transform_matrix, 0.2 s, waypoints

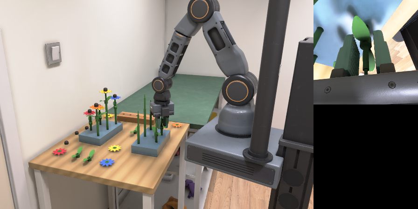R 381 25 86, 0 0 -100, -61 -79 0, 24. Base. Camera -198 960 544, 52 -80 -31, -84 -55 1
matrix: 0.793 -0.609 -0.001 0.381 -0.609 -0.793 -0.002 0.025 0.000 0.002 -1.000 0.086; gripper: 0.024
base: 0.000 0.000 0.000

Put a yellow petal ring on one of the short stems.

matrix: 0.793 -0.610 0.000 0.381 -0.610 -0.793 0.000 0.025 0.000 0.000 -1.000 0.102
base: 0.000 0.000 -0.001
